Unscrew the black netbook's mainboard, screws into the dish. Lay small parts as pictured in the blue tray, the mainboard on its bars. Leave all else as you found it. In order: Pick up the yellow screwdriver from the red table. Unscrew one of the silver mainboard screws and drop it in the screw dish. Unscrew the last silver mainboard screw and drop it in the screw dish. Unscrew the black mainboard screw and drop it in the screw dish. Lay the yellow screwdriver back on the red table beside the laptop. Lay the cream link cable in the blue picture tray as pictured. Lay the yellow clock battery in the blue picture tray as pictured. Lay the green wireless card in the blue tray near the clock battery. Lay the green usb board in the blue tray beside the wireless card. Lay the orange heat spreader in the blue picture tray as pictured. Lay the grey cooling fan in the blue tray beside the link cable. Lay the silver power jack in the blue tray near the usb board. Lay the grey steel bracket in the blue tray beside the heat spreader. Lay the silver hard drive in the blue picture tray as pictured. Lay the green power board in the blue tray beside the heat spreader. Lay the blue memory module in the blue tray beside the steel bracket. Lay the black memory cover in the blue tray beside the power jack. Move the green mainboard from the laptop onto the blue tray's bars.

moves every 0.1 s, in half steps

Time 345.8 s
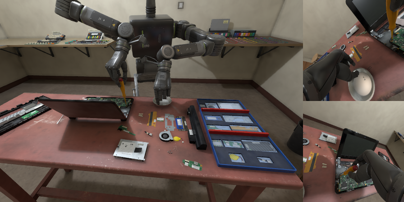C533 R464565391508599494453498412007t516531624i515561626m507545563r490543556l478541551e404491441 L507589391500600500519500598009t515470625i515436626m506457575r490460566l479461560e585537447

R502500496499386499500t500509497
R503500497499394499500e420538553
R504502496499404499500
R506502497500414500500
R506500497500420500500
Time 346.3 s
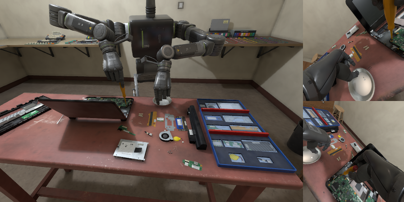C533 R465565390510599502536499407007t515530624i515561626m507545563r490543556l478541551e386500452 L507589391500600500519500598009t515470625i515436626m506457575r490460566l479461560e585537447

R506500497500426497500
R506500497500428497500e489544494
R506500500499426499500e495560486
R507500502499424499500e505568476
R508500503501420499500
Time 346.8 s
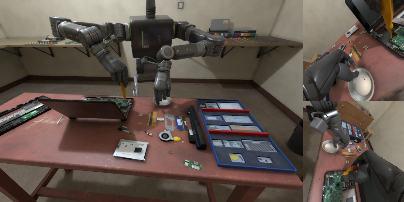C533 R466565390507599508585498448007t515530624i515561626m507545563r490543556l478541551e384511451 L507589391500600500519500598009t515470625i515436626m506457575r490460566l479461560e585537447

R507500504503412500500
R508500506501400499500
R511500506501392499500
R510500507500388500500e590516432
R510500510500384500500e601506435
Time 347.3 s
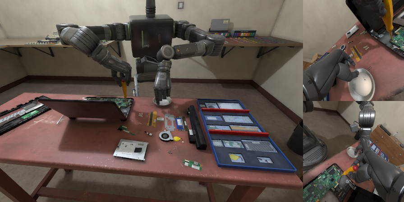C533 R468565391498599510594498534007t515530624i515561626m507545563r490543556l478541551e399518437 L507589391500600500519500598009t515470625i515436626m506457575r490460566l479461560e585537447

R505500511500384500500e607502441
R504500513501386501500e608502451
R502500511500386503500e603498461
R501500513500386503500e594476472
R498500510500392503500e583450483
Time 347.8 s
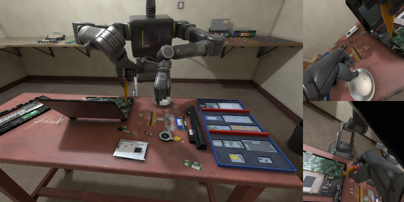C533 R468565393491599504522498598007t515531624i515561626m507545563r490543556l478541551e423516426 L507589391500600500519500598009t515470625i515436626m506457575r490460566l479461560e585537447

R497498506500430503500e554454493
R497498503501472501500
R497500503
hold
hold
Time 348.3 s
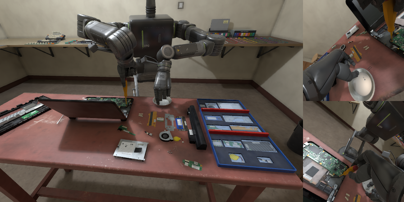C533 R468565393490599503500497600007t515531624i515561626m507545563r490543556l478541551e429511425 L507589391500600500519500598009t515470625i515436626m506457575r490460566l479461560e585536447

hold
hold
R501500501499500501500
R500496503
R500492503
R500490500499524501500e493496501
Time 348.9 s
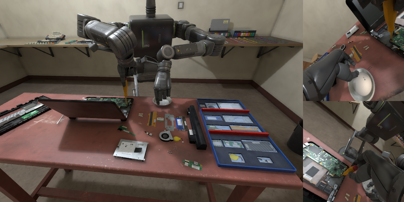C533 R468565393489599503501497600007t515530624i515561626m507545563r490543556l478541551e429510425 L507589391500600500519500598009t515470625i515436626m506457575r490460566l479461560e585536447

R502492496500566500500e471496508
R500494494500600500500e442502514
R499496493500612500500
R499498496500616500500e404500535
R497496494499616499500
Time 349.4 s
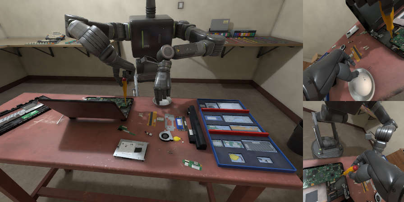C533 R468564391494599510578498563007t515530624i515561626m507545563r490543556l478541551e414510430 L507589391500600500519500598009t515470625i515436626m506457575r490460566l479461560e585537447

R496496496499616499500e396488556
R496496498499616499500
R494496500499614499500e411476569
R494496500497610497500
R496496501499600499500e451458559
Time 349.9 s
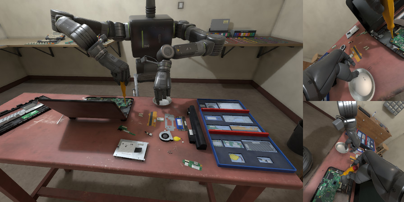C533 R466564390505599509595498470007t515530624i515561626m507545563r490543556l478541551e391505446 L507589391500600500519500598009t515470625i515436626m506457575r490460566l479461560e585536447

R498498504499586499500
R500496503499572499500
R500494503499566499500
R498496504500562500500
R498496507500560500500e527438511
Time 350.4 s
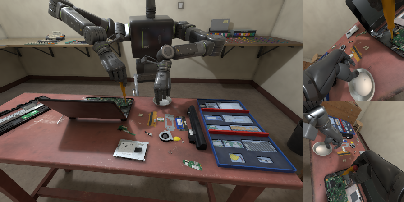C533 R466564391510599504561497421007t515530624i515561626m507545563r490543556l478541551e389491454 L507589391500600500519500598009t515470625i515436626m506457575r490460566l479461560e585537447

R498498507501556501500e516468502
R498498504500558500500e504500493
R498500504499568501500e499528482
R498498504499584501500e510540466
R500496503499598501500e530534450
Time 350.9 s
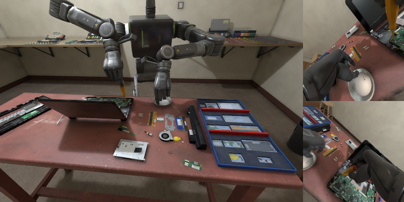C533 R465564391510599498504497400007t515530624i515561626m507545563r490543556l478541551e391491452 L507589391500600500519500598009t515470625i515436626m506457575r490460566l479461560e585537447

R501494504499606501500
R503496509499612501500
R504496510499616501500
R505498509501614501500e615486444
R507498507501614501500e613488454
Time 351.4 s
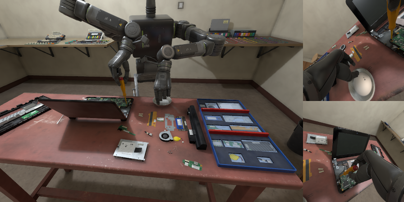C533 R465564392503599490420497441007t515530624i515561626m507545563r490543556l478541551e412490437 L507589391500600500519500598009t515470625i515436626m506457575r490460566l479461560e585537447

R507498507501616501500e605496462
R507498507501616501500e594512466
R505498506501594501500
R504498504501552501500
hold
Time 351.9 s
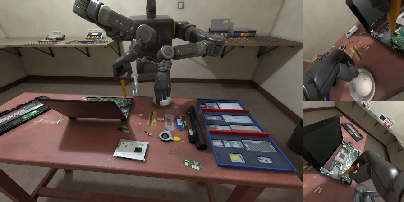C533 R466564393495599491401496511007t515530624i515561626m507545563r490543556l478541551e430492431 L507589391500600500519500598009t515470625i515436626m506457575r490460566l479461560e585537447

hold
hold
hold
hold
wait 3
R499498501
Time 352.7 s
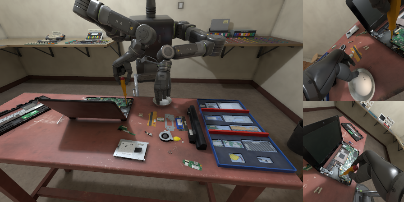C533 R466564393495599491401496510007t515530624i515561626m507545563r490543556l478541551e430492431 L507589391500600500519500598009t515470625i515436626m506457575r490460566l479461560e585537447

hold
R499498501
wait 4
R498496504
R497498503
R497502503
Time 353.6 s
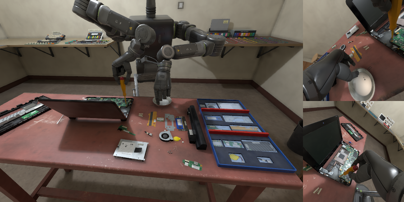C533 R465564393495599491401496510007t515530624i515561626m507545563r490543556l478541551e430492431 L507589391500600500519500598009t515470625i515436626m506457575r490460566l479461560e585537447

R500508503
hold
hold
hold
hold
hold
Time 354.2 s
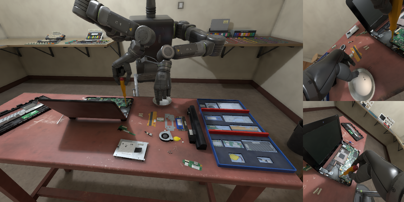C533 R465565393495599491401496510007t515531624i515561626m507545563r490543556l478541551e430492431 L507589391500600500519500598009t515470625i515436626m506457575r490460566l479461560e585537447

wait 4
Rt501509498i502489497
hold
R499502501500474500500
R496502498500430500500
R494500497501398499500e437478526
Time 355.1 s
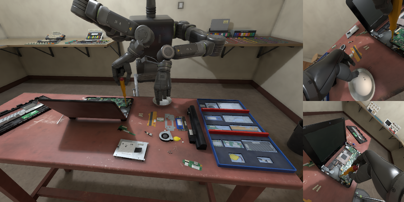C533 R465565393497599490401496489007t515530624i516561626m507545563r490543556l478541551e426491432 L507589391500600500519500598009t515470625i515436626m506457575r490460566l479461560e585537447

R494502497500386500500
R497502497500384500500
R500502497500384500500
R500502494500384500500e382540550
R500502494500386500500
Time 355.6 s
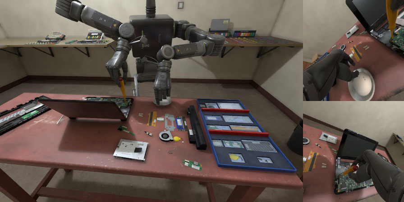C533 R465565391506600493455496411007t515530624i516561626m507545563r490543556l478541551e402492442 L507589391500600500519500598009t515470625i515436626m506457575r490460566l479461560e585537447

R502502496500390500500
R504502499499398499500e429534550
R506502500499408499500
R506502500501416499500
R504502499501424499500
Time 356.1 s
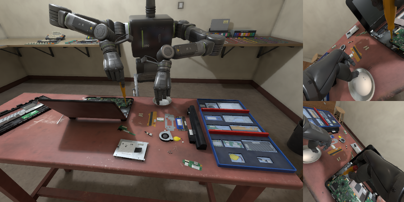C533 R466565391509600500538497408007t515530624i516560626m507545563r490543556l478541551e386500453 L507589391500600500519500598009t515470625i515436626m506457575r490460566l479461560e585537447

R503502497499430499500e486536502
R504502499499430499500e488552493
R504502502500428500500e496568484
R506500503501426499500e506570475
R506502503501416499500e524572461
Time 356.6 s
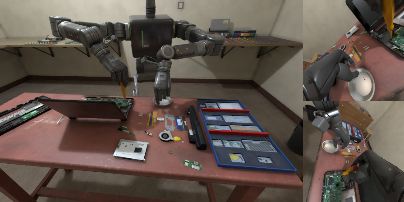C533 R466565390507600505585497448007t515530624i516560626m507545563r490543556l478541551e384512451 L507589391500600500519500598009t515470625i515436626m506457575r490460566l479461560e585537447

R507502504501402499500
R508502506501392499500
R508502509501386499500
R508502509501384499500e597510431
R505502509501384499500e607498436
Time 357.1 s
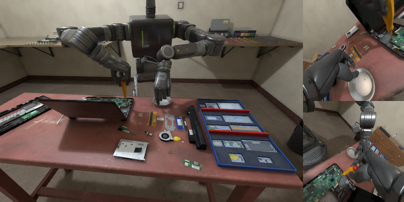C533 R467565391501600510593496536007t515530624i516560626m507545563r490543556l478541551e400521436 L507589391500600500519500598009t515470625i515436626m506457575r490460566l479461560e585537447

R504500510500384500500e609490444
R502500511500384500500e609492453
R501500510501392501500e597490466
R500502508501402501500e584464479
R500500508501414501500e571442488
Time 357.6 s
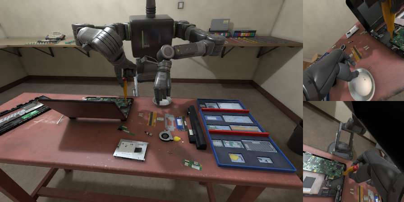C533 R468565393493600506525496597007t515530624i516560626m507545563r490543556l478541551e424516426 L507589391500600500519500598009t515470625i515436626m506457575r490460566l479461560e585537447

R498500504501444501500e548454496
hold
R499500501
hold
hold
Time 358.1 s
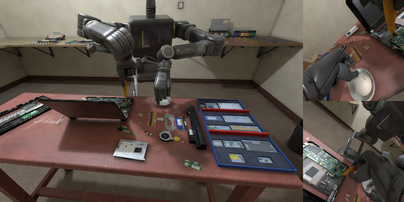C533 R467565393491599505500495600007t515530624i516560626m507545563r490543556l478541551e430510425 L507589391500600500519500598009t515470625i515436626m506457575r490460566l479461560e585537447

hold
Rt502509498i501490497
hold
hold
hold
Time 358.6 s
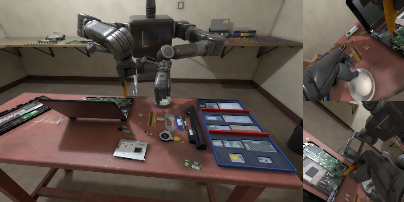C533 R467565393491599505500495600008t516530624i515560626m507545563r490543556l478541551e430510425 L507589391500600500519500598009t515470625i515436626m506457575r490460566l479461560e585537447

hold
hold
R501496501
R501492501499508499500e501490501
R503492500499544499500e480494505
R501494499500586500500e450500511
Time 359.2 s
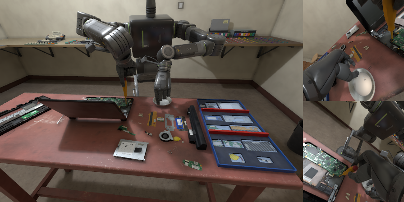C533 R468564393492600505511496599008t516530624i515560626m507545563r490543556l478541551e428509426 L507589391500600500519500598009t515470625i515436626m506457575r490460566l479461560e585536447

R499498496500610500500
R497496494500614500500
R499494496500614500500
R499494496499616499500
R497494497499614499500
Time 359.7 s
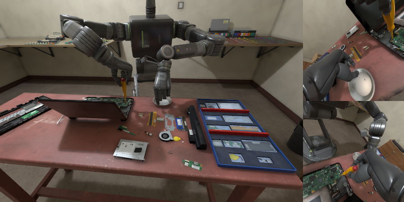C533 R467565391499599510589496546008t516530624i515560626m507545563r490543556l478541551e404510435 L507589391500600500519500598009t515470625i515436626m506457575r490460566l479461560e585537447

R496496498499614499500e406486569
R497496500499608499500
R499496501499600499500
R497498503499588499500e462464550
R497496503499574499500
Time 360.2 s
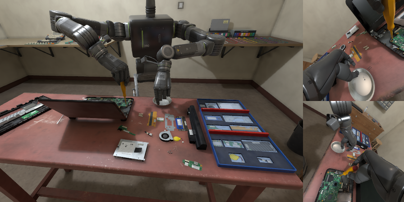C533 R466565391507600506591496459008t516530624i515560626m507545563r490543556l478541551e387504450 L507589391500600500519500598009t515470625i515436626m506457575r490460566l479461560e585536448

R500496503499568499500
R498498504500564500500
R498496504500562500500e512452513
R498496504499560501500e510476505
R501498504499558501500e504500496
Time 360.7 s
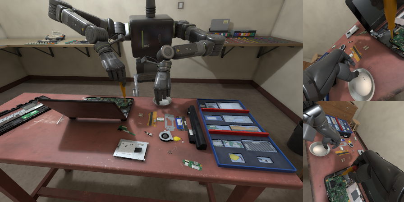C533 R465565391510600501555495417008t516530624i515560626m507545563r490543556l478541551e387493455 L507589391500600500519500598009t515470625i515436626m506457575r490460566l479461560e585537447

R500496503500562500500t500509498e502518487
R498498504500578500500e511532471
R498496504499592501500e530524456
R501496504497604500500
R503496506499610501500
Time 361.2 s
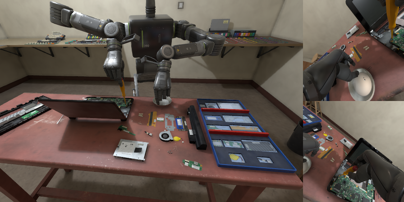C533 R465564391508599494488495401008t515530624i515560626m507545563r490543556l478541551e392497447 L507589391500600500519500598009t515470625i515436626m506457575r490460566l479461560e585536447

R504498507499616501500e610470433
R504498507500616503500e619476437
R504498507500614503500e616482449
R505496509501614501500e610494457
R507498507501614501500e603498467
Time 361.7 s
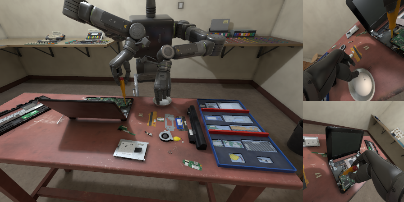C533 R465564392498599489410494457008t515530624i515560626m507545563r490543556l478541551e419492433 L507589391500600500519500598009t515470625i515436626m506457575r490460566l479461560e585537447

R508498506501612501500e594500475
R506496503501580501500e561500486
R503496503
hold
R500498503500500500500
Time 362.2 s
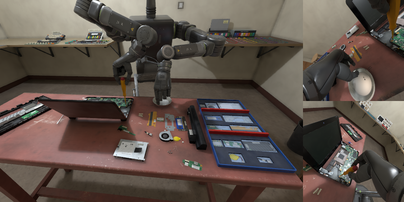C533 R466564393493599493401493511008t515530624i515560626m507545563r490543556l478541551e432492430 L507589391500600500519500598009t515470625i515436626m506457575r490460566l479461560e585537447

hold
R501498501
hold
hold
hold
hold
R501498501
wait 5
R503498503
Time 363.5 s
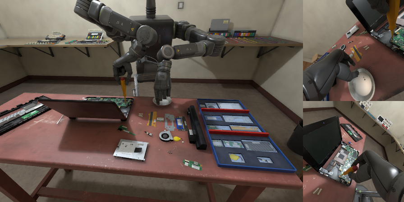C533 R466564393493599493401493511008t515530624i515560626m507545563r490543556l478541551e432492430 L507589391500600500519500598009t515470625i515436626m506457575r490460566l479461560e585537447

R506498503e510492502
R503502503e513490502
R501504501e510492502
R500506503e506498500
Re507500499
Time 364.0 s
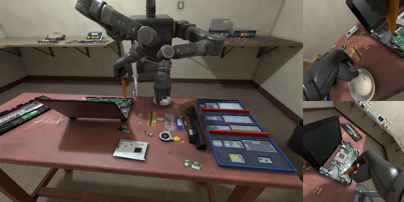C533 R466565393492599493401493511008t515530624i515560626m507545563r490543556l478541551e434490431 L507589391500600500519500598009t515470625i515436626m506457575r490460566l479461560e585536447

hold
hold
hold
hold
hold
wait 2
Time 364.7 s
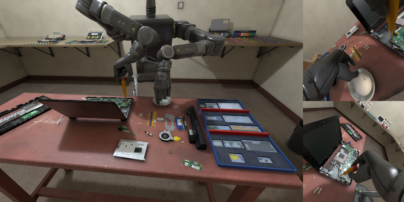C533 R466565393492599493401493511008t515530624i515560626m507545563r490543556l478541551e434490431 L507589391500600500519500598009t515470625i515436626m506457575r490460566l479461560e585537447

R499502501500456500500
R496502501499410499500
R493500504501388499500e424474530
R493502504501386499500e404494532
R496502501500384500500e390516535
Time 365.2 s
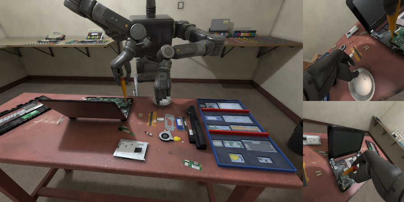C533 R466565393500600490422494438008t515530624i515560626m507545563r490543556l478541551e420486436 L507589391500600500519500598009t515470625i515436626m506457575r490460566l479461560e585537447

R497502500500384500500e371540541
R497502500500384500500
R497502500499384499500
R497502500499392499500
R497502500500400500500
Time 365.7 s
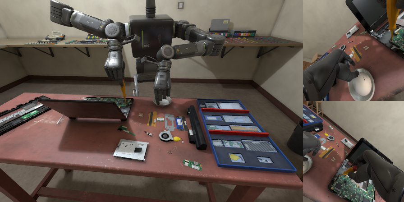C533 R465565392508600495508494400008t515530624i515560626m507545563r490543556l478541551e391497449 L507589391500600500519500598009t515470625i515436626m506457575r490460566l479461560e585537447

R500502500500412500500
R501502499499424499500e472514526
R501502499499432499500
R501502499499432499500e483536505
R500502497500432500500e485562492
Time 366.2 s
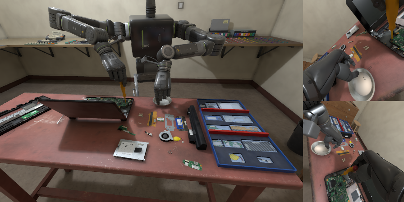C533 R466565392510600501566494425008t515530624i515560626m507545563r490543556l478541551e383502455 L507589391500600500519500598009t515470625i515436626m506457575r490460566l479461560e585537447

R499502499500432500500e495568486
R500502500501430499500e506566475
R504502502501420499500e521564464
R506502500501406499500
R507500502499396499500
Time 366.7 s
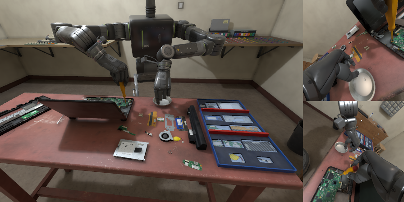C533 R465565391507600507599494486008t515530624i515560626m507545563r490543556l478541551e386517448 L507588391500600500519500598009t515470625i515436626m506457575r490460566l479461560e585536447

R507502502500388497500
R507502502501386499500
R507502504500384500500e613502424
R507502507500384500500e618488436
R505500506501382501500e622488449
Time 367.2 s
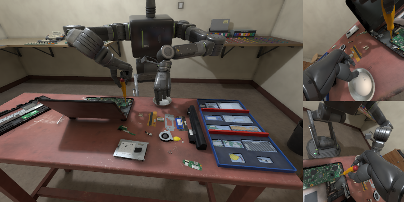C533 R467565391499600510566493575008t515530624i515560626m507545563r490543556l478541551e410519431 L507589391500600500519500598009t515470625i515436626m506457575r490460566l479461560e585537447

R505500506501392501500e609492461
R505502506501406501500e593468476
R503500506499418501500e578438487
R498498504499440501500e561438495
R498500504501468501500
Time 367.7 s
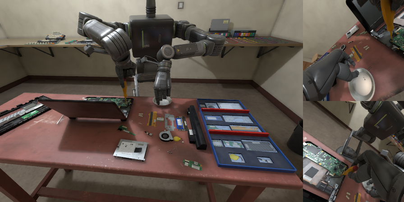C533 R467565392492600506502494600008t515530624i515560626m507545563r490543556l478541551e431509425 L507589391500600500519500598009t515470625i515436626m506457575r490460566l479461560e585536447

R500500503501490501500
hold
hold
hold
hold
hold
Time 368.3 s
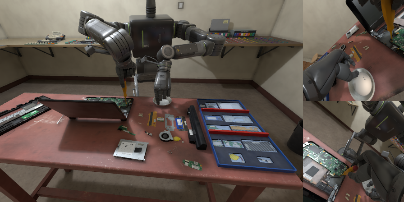C533 R467565392492599507500493600008t515530624i515560626m507545563r490543556l478541551e432508425 L507589391500600500519500598009t515470625i515436626m506457575r490460566l479461560e585537447

hold
hold
Rt500510498
hold
hold
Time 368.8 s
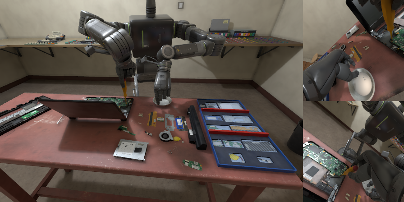C533 R467565392492599507500493600008t515530624i515560626m507545563r490543556l478541551e432508425 L507589391500600500519500598009t515470625i515436626m506457575r490460566l479461560e585537447

hold
hold
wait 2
R500494503
R500490503500508500500e501492501
R500492500499544499500e477494505
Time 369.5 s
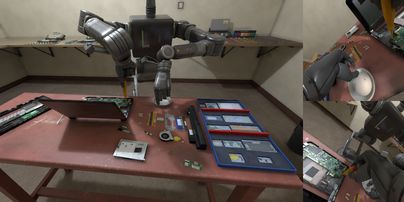C533 R467564392492599507505493600008t515530625i515560626m507545563r490543556l478541551e432507425 L507589391500600500519500598009t515470625i515436626m506457575r490460566l479461560e585537447

R499494499499586499500e442502511
R496498498500610500500
R494496500500616500500e390514532
R496496501500614500500
R496494501499616499500
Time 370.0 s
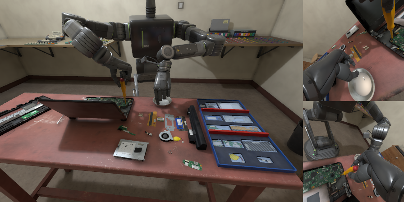C533 R466565391500599510583494555008t515530625i515560626m507545563r490543556l478541551e410509432 L507589391500600500519500598009t515470625i515436626m506457575r490460566l479461560e585537447

R497494503499616499500
R497496503499614499500
R498496504500606497500e423482567
R498496504499600499500
R500496506499590499500
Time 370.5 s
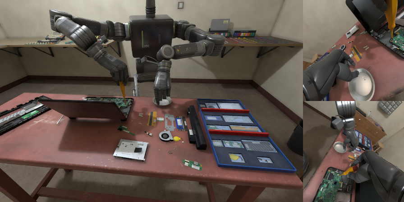C533 R465565391508600505594494465008t514530625i515560626m507545563r490543556l478541551e387505449 L507589391500600500519500598009t515470625i515436626m506457575r490460566l479461560e585537447

R501496504499574499500e485452536
R501496504500564500500
R501496504500560500500
R501496504500558500500e521438513
R501496504500556500500e518460505
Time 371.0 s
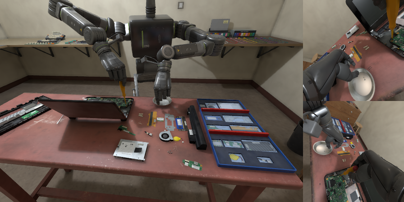C533 R465564392510599500562494422008t514530625i515560626m507545563r490543556l478541551e387490456 L507589391500600500519500598009t515470625i515436626m506457575r490460566l479461560e585537447

R501498504500554500500e509490497
R501498504500554500500e502512490
R501498504500564500500e502530479
R501496504499584501500e514544459
R501496504499600501500e539534442
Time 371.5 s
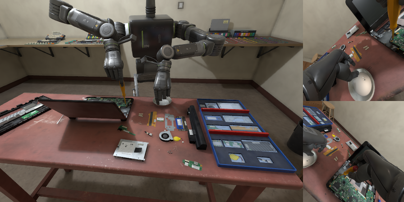C533 R465564392508600495507494400008t514530625i515560626m507545563r490543556l478541551e389494452 L507589391500600500519500598009t515470625i515436626m506457575r490460566l479461560e585537447

R504496504500610500500
R507496504500612500500t502510497i502491498
R507498504499614501500e618478433
R507498504500616503500e621482442
R507498504501614501500e616486454
